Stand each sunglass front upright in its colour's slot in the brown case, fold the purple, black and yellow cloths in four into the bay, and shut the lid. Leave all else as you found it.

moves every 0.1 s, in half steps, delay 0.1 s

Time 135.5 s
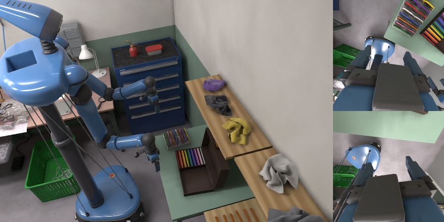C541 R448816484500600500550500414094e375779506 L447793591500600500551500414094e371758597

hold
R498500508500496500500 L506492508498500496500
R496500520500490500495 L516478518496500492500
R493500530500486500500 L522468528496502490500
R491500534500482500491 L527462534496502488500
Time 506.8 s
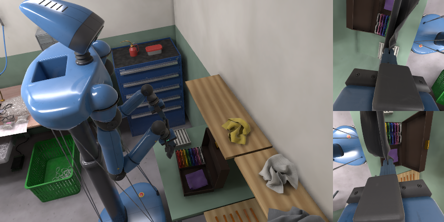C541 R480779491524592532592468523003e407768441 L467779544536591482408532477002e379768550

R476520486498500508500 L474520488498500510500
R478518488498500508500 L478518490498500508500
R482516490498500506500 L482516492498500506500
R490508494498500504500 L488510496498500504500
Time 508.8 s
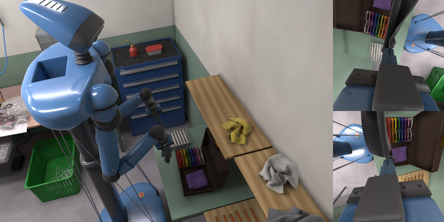C541 R473785488516594530594477523003e401767438 L460785541529594480406524477002e373767551

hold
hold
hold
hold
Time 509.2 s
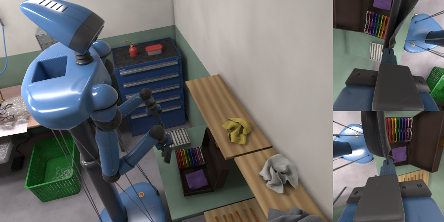C541 R473785488516594530594477523003e401767438 L460785541529594480406524477002e373767551

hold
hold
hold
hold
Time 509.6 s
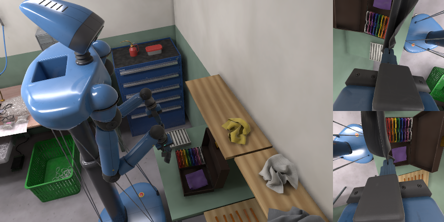C541 R473785488516594530594477523003e401767438 L460785541529594480406524477002e373767551

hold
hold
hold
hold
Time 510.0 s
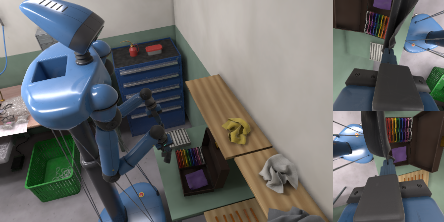C541 R473785488516594530594477523003e401767438 L460785541529594480406524477002e373767551

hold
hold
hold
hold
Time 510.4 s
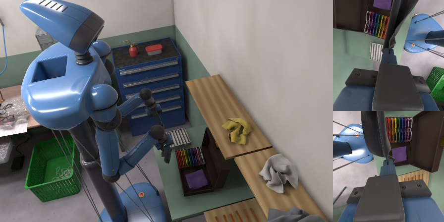C541 R473785488516594530594477523003e401767438 L460785541529594480406524477002e373767551

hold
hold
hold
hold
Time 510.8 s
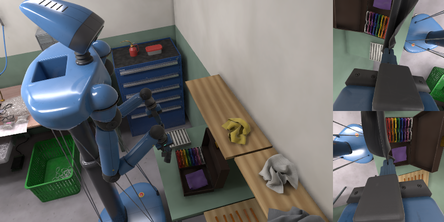C541 R473785488516594530594477523003e401767438 L460785541529594480406524477002e373767551

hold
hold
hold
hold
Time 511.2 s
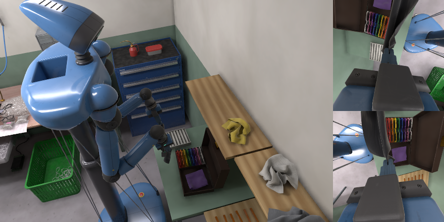C541 R473785488516594530594477523003e401767438 L460785541529594480406524477002e373767551

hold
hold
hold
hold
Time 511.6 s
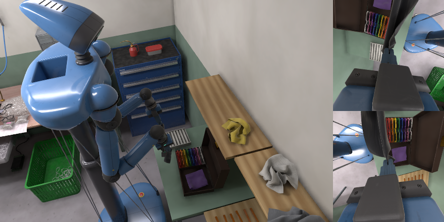C541 R473785488516594530594477523003e401767438 L460785541529594480406524477002e373767551

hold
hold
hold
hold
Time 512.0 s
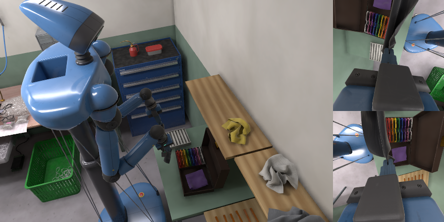C541 R473785488516594530594477523003e401767438 L460785541529594480406524477002e373767551

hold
R504506504504506504500 L508494498502498498500
R506512510508512506500 L518490494504498498500
R508516516510514508500 L526488494504496496500
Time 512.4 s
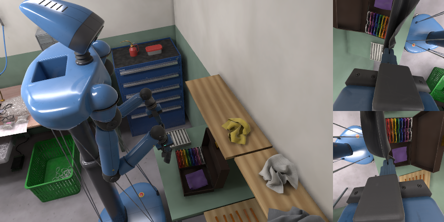C541 R474786488515594531595478520003e401767439 L462784541530594481406525476002e374767551

R512518518510516512500 L528486492504496496500
R512520520512520514500 L532484489506496494500
R512522522514522512500 L534484487506496494500
R512522522514522512500 L534482487504496494500
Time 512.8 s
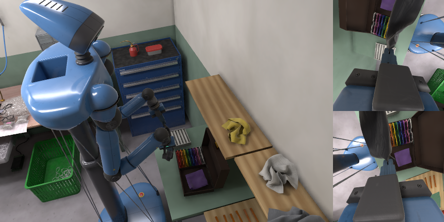C541 R476790493512592538599485505003e403768440 L468781539534593486408529474002e380768552

R512522522512520512500 L534482489504494494500
R512520520512520512500 L534482489506494494500
R512518518512518512530 L534482487506496492500
R510516516510516510500 L532484489506496494500
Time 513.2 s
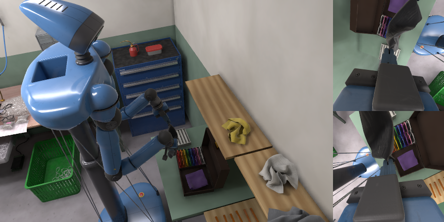C541 R479795497510589545599495488003e404768441 L476777536538592491410535472002e388769552

R508512514508514508500 L528486492504494494500
R504506508 L524486492504496494500
R500502502504502500500 L520490494504498496500
R498506498508498500500 L510494496502498498500
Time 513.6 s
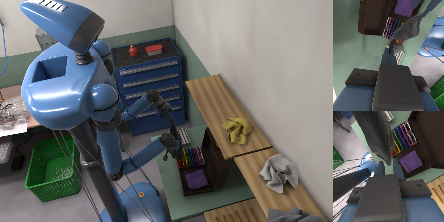C541 R481797500509587548598500480033e405768441 L482774534543590496413540471002e394769551

R498512494514496498500
R500516494520494496500 L500498500
R498520492524492496500
R498520492526492498500
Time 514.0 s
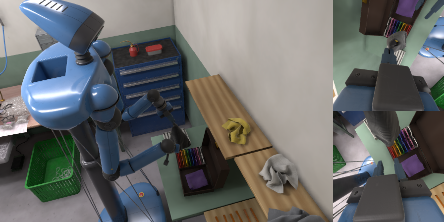C541 R481801498508579561599501485033e399767442 L483774534543590496413540470002e396769550

R500520492528494498500
R500520492526494496500
R498520492524494496500
R498516492522494498500
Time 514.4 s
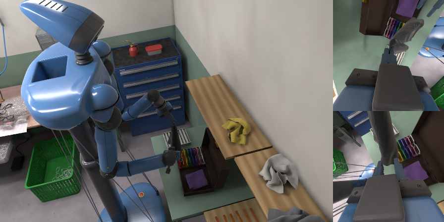C541 R480806497507564576600501490033e397767445 L483774534543590496413540470002e396769550

R500512494518496498500
R500506496
R500502498
hold
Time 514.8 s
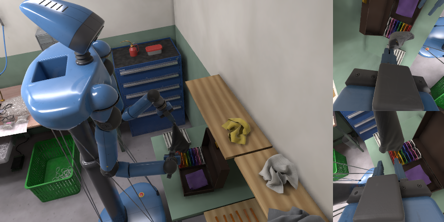C541 R480807496506558581600501492033e397767446 L483774534543590496413540470002e396769550

hold
hold
hold
hold
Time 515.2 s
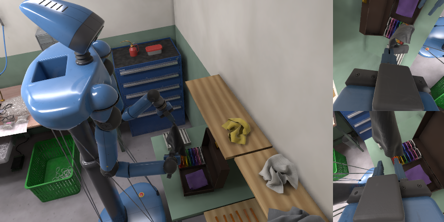C541 R480807496506558581600501492033e397767446 L483774534543590496413540470002e396769550

hold
hold
hold
hold
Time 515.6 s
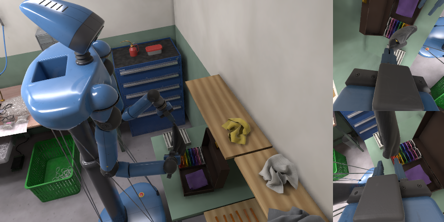C541 R480807496506558581600501492033e397767446 L483774534543590496413540470002e396769550

hold
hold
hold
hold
